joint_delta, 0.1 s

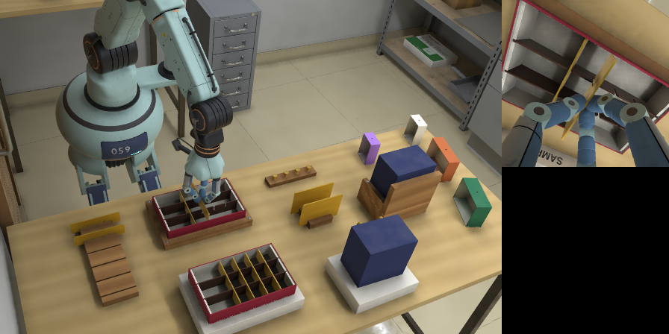R joints -11 20 104 -8 47 -71, 456 75 72, 2 -7 -100, 5 100 -7, 0, tips 0 -8 147, 6 5 146, -5 5 145. Torso joints 229. Camera 1320 -321 1067, -63 38 -68, 44 89 10

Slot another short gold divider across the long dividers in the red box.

R501505501500495500501t500513492i486490490m514490490
